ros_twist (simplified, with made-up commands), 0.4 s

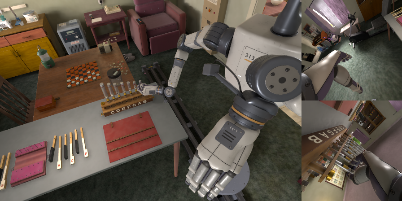R 243 -641 962, -11 -99 -1, 99 -11 3, 12, tips 15 32 124, 23 58 125, 6 59 125, -10 43 56, -22 42 51. L 572 88 1416, 0 0 -100, -100 0 0, 96, tips 15 12 123, 21 -106 124, 4 -106 125, -13 -107 122, -28 -104 102. Base. Camera 748 147 1816, -40 -55 -74, -74 67 -10

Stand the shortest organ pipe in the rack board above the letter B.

right_twist: {linear: {x: 0.000, y: 0.000, z: -0.003}, angular: {x: 0.00, y: 0.00, z: 0.00}}
right_gripper: {position: 0.018}
right_thumb: {thumb_x: -0.005, thumb_y: -0.039, thumb_z: 0.008}
right_index: {index_x: 0.003, index_y: 0.026, index_z: 0.006}
right_middle: {middle_x: 0.000, middle_y: 0.018, middle_z: 0.003}
right_ring: {ring_x: 0.000, ring_y: 0.000, ring_z: 0.000}
right_little: {little_x: 0.000, little_y: 0.000, little_z: 0.000}
left_twist: {linear: {x: 0.000, y: 0.000, z: 0.000}, angular: {x: 0.00, y: 0.00, z: 0.00}}
left_gripper: {position: 0.096}
left_thumb: {thumb_x: 0.000, thumb_y: 0.000, thumb_z: 0.000}
left_index: {index_x: 0.000, index_y: 0.000, index_z: 0.000}
left_middle: {middle_x: 0.000, middle_y: 0.000, middle_z: 0.000}
left_ring: {ring_x: 0.000, ring_y: 0.000, ring_z: 0.000}
left_little: {little_x: 0.000, little_y: 0.000, little_z: 0.000}
cmd_vel: {linear: {x: 0.000, y: 0.000}, angular: {z: 0.000}}
